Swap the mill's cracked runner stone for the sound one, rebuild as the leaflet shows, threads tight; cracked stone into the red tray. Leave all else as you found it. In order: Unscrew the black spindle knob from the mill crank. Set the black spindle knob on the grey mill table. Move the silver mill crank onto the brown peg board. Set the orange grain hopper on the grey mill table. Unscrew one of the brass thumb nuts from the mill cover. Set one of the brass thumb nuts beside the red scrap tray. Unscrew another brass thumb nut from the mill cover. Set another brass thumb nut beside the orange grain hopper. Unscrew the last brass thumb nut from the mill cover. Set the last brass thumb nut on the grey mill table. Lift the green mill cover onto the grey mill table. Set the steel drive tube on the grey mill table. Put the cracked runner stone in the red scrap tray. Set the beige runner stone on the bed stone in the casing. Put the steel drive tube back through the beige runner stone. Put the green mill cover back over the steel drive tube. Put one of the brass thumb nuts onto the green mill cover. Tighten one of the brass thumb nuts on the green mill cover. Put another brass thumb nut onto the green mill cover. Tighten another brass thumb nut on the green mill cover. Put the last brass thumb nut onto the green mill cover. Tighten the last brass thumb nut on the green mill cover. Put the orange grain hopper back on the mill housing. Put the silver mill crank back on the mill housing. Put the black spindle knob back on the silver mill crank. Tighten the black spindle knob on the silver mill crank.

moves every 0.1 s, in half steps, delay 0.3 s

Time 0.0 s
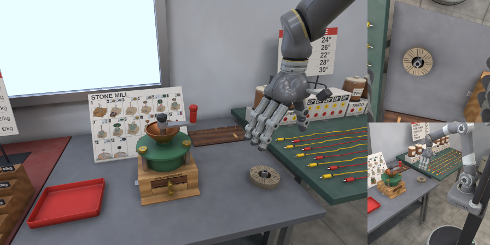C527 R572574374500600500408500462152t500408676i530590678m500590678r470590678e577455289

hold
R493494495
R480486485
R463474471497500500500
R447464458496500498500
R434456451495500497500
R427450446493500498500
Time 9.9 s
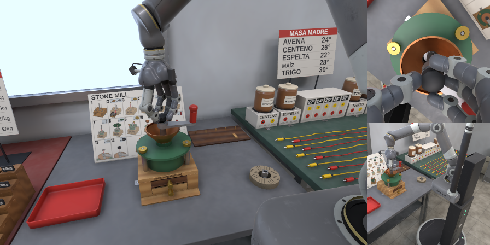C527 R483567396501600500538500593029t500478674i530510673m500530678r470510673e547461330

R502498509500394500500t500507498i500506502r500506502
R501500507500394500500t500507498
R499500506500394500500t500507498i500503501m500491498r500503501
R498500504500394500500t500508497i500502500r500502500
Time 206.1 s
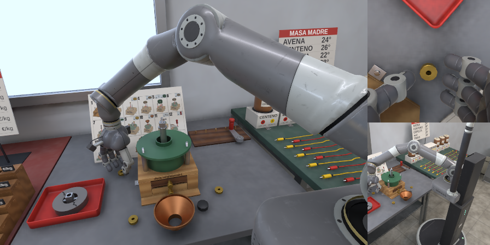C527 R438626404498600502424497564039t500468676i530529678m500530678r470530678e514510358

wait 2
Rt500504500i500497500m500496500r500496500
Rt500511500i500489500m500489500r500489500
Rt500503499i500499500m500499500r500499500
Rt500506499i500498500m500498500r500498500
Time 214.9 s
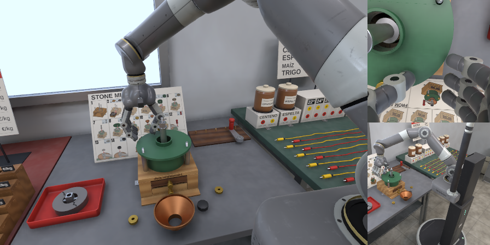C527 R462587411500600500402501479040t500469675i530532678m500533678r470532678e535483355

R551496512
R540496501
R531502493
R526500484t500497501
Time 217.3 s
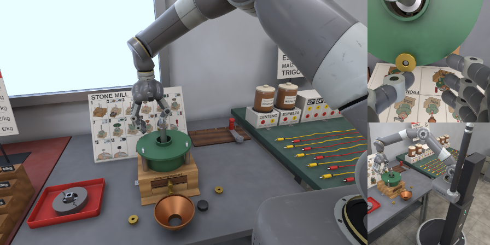C527 R471587422500600501402500479042t500467675i530533678m500533678r470532678e540484358

R507500461
R494500461t500502500
R484500464t500504499
R476500471t500506499
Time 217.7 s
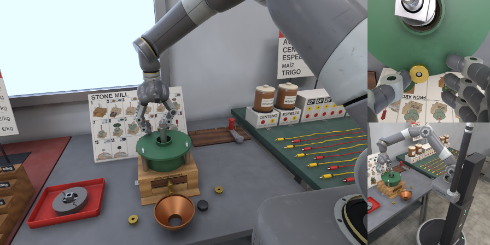C527 R476587417500600501402500479048t500461677i530533678m500533678r470532678e543479355

R468500477t500507498
R462500485t500509498
R455500493t500510498
R451500496t500509498
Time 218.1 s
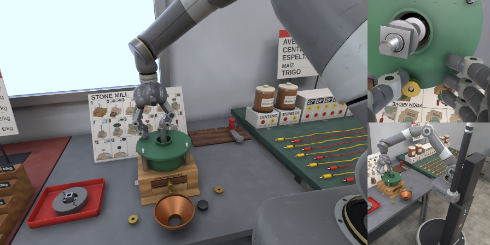C527 R472587410500600500402500480050t500459677i530533678m500533678r470532678e541478353

R458500524t500503500
R471500562t500498501
R506502567
R543502540
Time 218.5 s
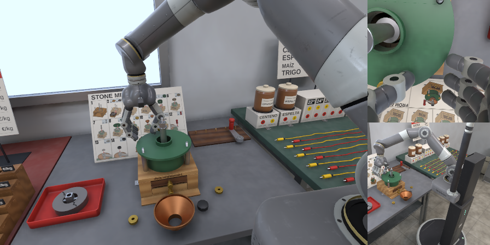C527 R463587410500600500402500480041t500469675i530533678m500533678r470532678e537481353

R553496514t500498500
R540496501
R531502493
R526502484t500496501
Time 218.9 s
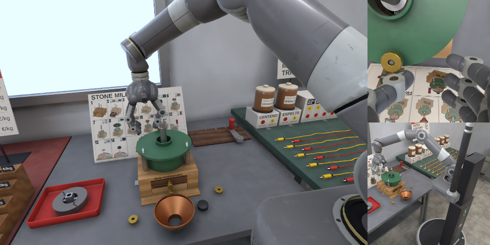C527 R468587421500600501402500480042t500468676i530533678m500533678r470532678e537486359

R524502475
R517502468t500497501
R508500472
R497498484t500502499
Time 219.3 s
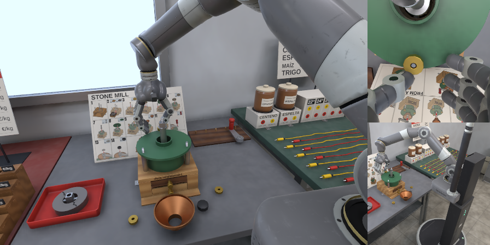C527 R474587420500600501402500479045t500464676i530533678m500533678r470532678e541482357

R496500493
Rt500504499
Rt500506499
R496500485t500506499
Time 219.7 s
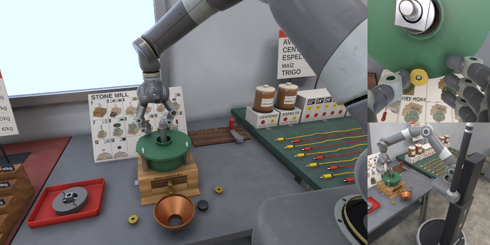C527 R475587417500600501402500479049t500461677i530533678m500533678r470532678e543479355

R493500472t500507499
R483498467
R474498472t500508498
R467500478t500509498
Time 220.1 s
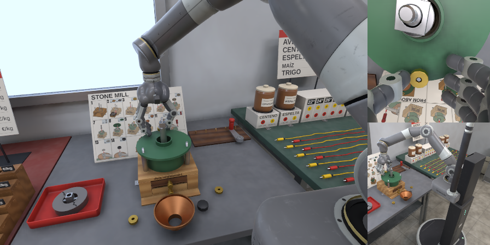C527 R476588415500600501402500480048t500461676i530533678m500533678r470532678e543478354

R462500485t500511498
R454500491t500511498
R448500496
R458500524t500499500
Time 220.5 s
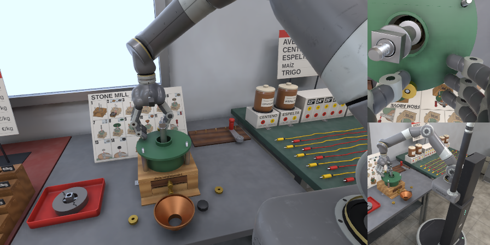C527 R470587410500600500402500480045t500465676i530533678m500533678r470532678e540478353

R471500562t500496501
R506502567t500495501
R543502540t500496501
R553496514
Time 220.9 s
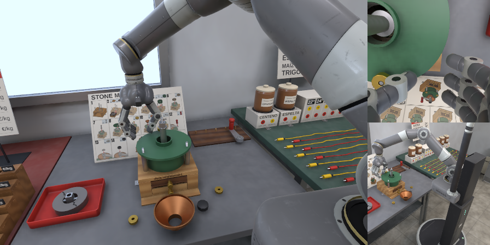C527 R461587416501600500402501480040t500469675i530533678m500533678r470532678e533486357

R540496501
R531502493
R527502486t500496501
R524502475
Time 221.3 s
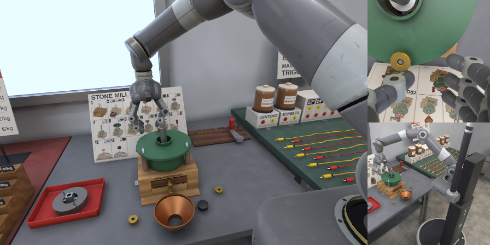C527 R470587422500600501402500479041t500468675i530533678m500533678r470532678e538485358

R516502466t500496501
R505500462t500499500
R496500460
R485500463t500504499
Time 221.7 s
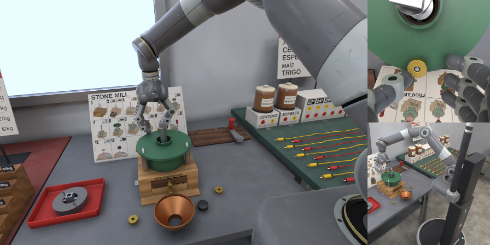C527 R475587418500600501402500479047t500462677i530533678m500533678r470532678e542480356

R474500472t500506499
R468500480t500507499
R465500485t500509499
R457500491t500510498
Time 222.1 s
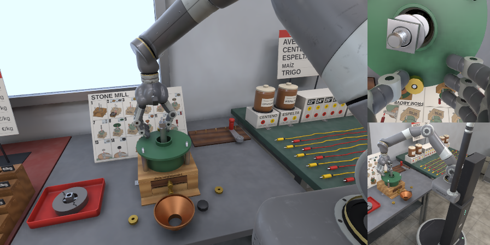C527 R474587411500600500402500480051t500459677i530533678m500533678r470532678e542478353

R449500498t500509498
R456500525t500503499
R471500562t500499500
R508502566t500497501
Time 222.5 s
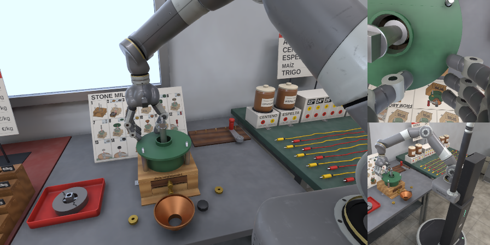C527 R465587409500600500402500480042t500467675i530533678m500533678r470532678e537481353

R543502540
R553496514
R540496501
R529502494
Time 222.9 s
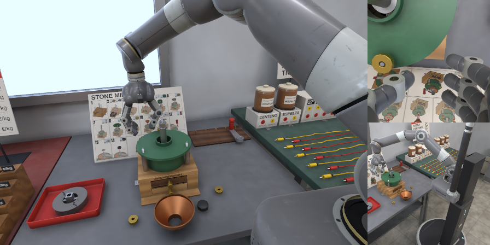C527 R465588421501600500402501480043t500466676i530533678m500533678r470532678e535487359

R524502485t500498500
R524502475t500497501
R519502466
R507502461t500499500
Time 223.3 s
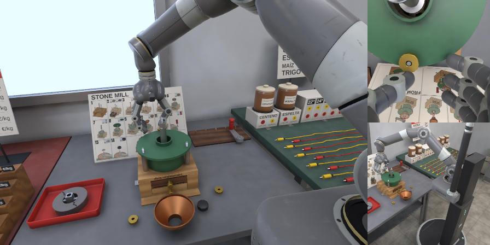C527 R472587421500600501402500479043t500467676i530533678m500533678r470532678e540483357

R494502461
R490502469t500503499
Rt500505499
R495500494t500507499
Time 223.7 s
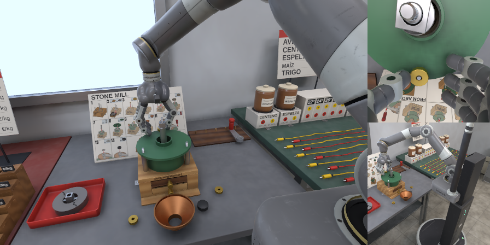C527 R476587416500600501402500480048t500461677i530533678m500533678r470532678e543479355

R497500500t500507499
Rt500508499
R495500497t500508499
R487500490t500509498
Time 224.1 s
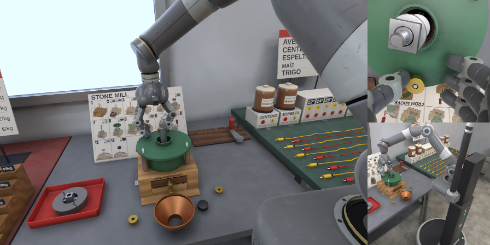C527 R475587413500600500402500480048t500461676i530533678m500533678r470532678e543478354

R473500483
R465500482t500509498
R460500489t500510498
R454500494t500509498
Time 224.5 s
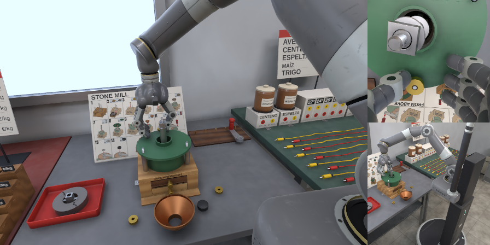C527 R474587411501600500402501481048t500462676i530533678m500533678r470532678e542478353

R452502498
R460500530t500497501
R476500566t500495501
R513502564t500494501
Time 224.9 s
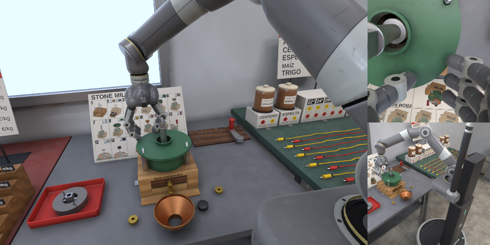C527 R464587409500600500402500480038t500471674i530533678m500533678r470532678e536481353

R546502535t500496501
R552496509
R538496500
R529502492
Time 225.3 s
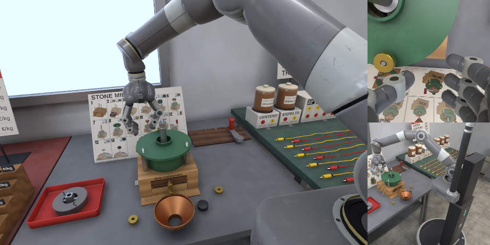C527 R464588421501600500402501480043t500467675i530533678m500533678r470532678e534488358

R526502484t500497501
R523502474t500496501
R516502466
R504502461t500499500
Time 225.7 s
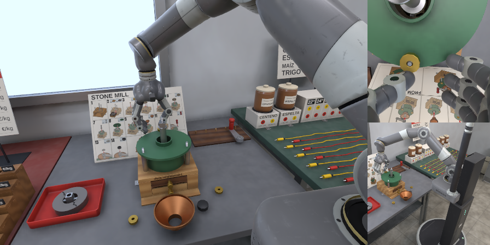C527 R473587421500600501402500479043t500467676i530533678m500533678r470532678e541482357

R493502459
R482502466t500503499
R473500473t500505499
R468500480t500507499
